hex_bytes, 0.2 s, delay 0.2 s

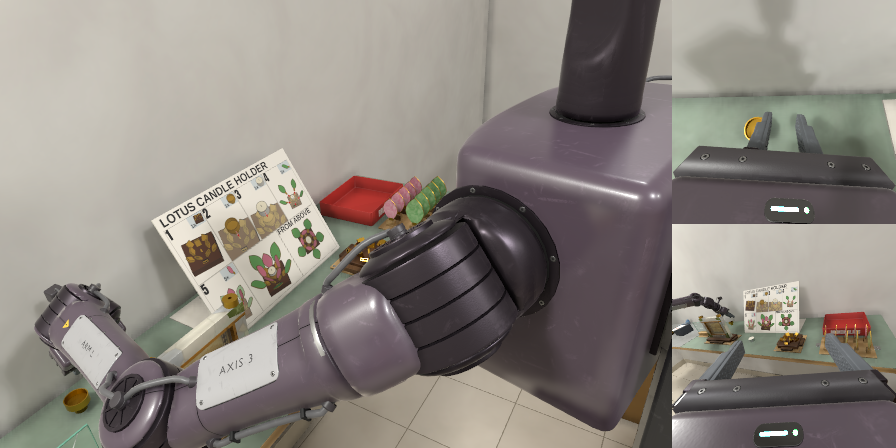R 429 432 1020, -98 12 18, 19 13 97, 110. L -514 631 692, -47 79 39, 64 0 77, 32. Base. Camera 713, -4 48 87, 100 9 0

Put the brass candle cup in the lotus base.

8008008008008008000007AD7998478327FE7BA670800800800
